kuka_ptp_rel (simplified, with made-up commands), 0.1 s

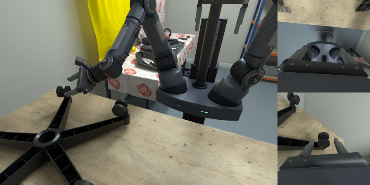R joints -11 29 -26 100 -91 57 91, 512 -494 123, 24 -86 -44, -77 -45 45, 68. L joints -57 16 -7 67 -12 113 47, 308 30 361, 0 0 -100, 0 -100 0, 110. Torso joints 482. Camera 933 47 463, -77 -38 -52, -43 90 -1

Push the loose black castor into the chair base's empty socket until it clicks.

R: PTP_REL {A1 -1.64, A2 -1.80, A3 0.53, A4 -0.25, A5 1.33, A6 2.09, A7 -2.39}
